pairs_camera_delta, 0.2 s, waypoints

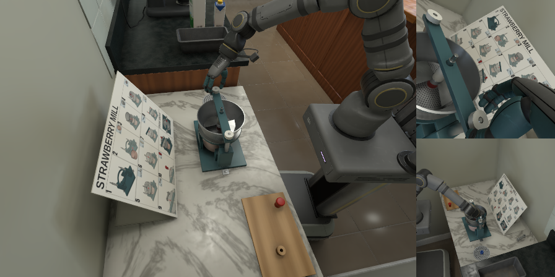R 28 -180 724, -3 59 81, -81 46 -36, 35, tips 13 16 104, 20 63 105, 6 63 105. Base. Camera 666, 3 -60 -80

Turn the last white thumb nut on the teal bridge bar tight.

position x=+1 y=+0 z=+1 rotation rx=+0.4 ry=-27.7 rz=-37.7 grip=-8 thumb thumb_x=+0 thumb_y=+4 thumb_z=+0 index index_x=+0 index_y=-4 index_z=+0 middle middle_x=+0 middle_y=-5 middle_z=+0 | base forward=+0 left=+0 turn_left=+0.0
